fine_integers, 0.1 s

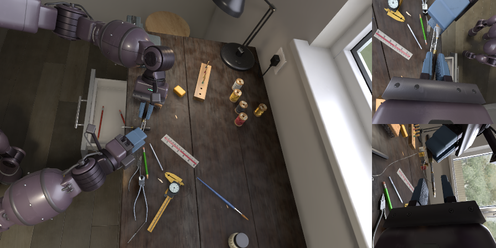R 769 149 905, 54 84 0, 0 0 100, 32. L 765 230 918, 2 -53 -85, -100 -3 0, 11. Camera 797 -232 1639, 11 54 -83, 95 18 25
76905,14873,90466,5584,18975,18978,3196,76466,23011,91764,19377,-18755,5637,1143

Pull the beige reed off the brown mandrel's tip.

76936,15133,90570,5585,18975,18985,3196,76461,23024,91797,19377,-18755,5643,41
